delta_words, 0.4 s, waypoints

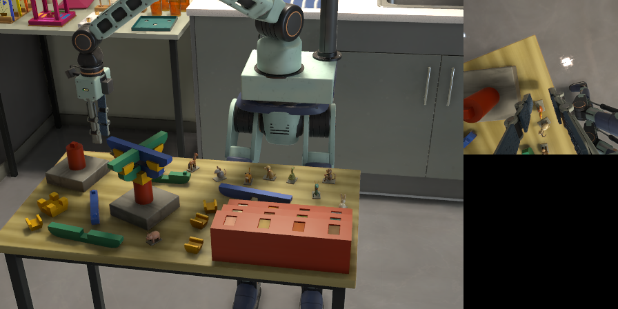R -398 843 1653, -1 100 1, 28 0 96, 36. Base. Camera 927, -1 49 87, 100 3 0

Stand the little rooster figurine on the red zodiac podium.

R right 39 down 3 near 26 tipaway 0 B500500500
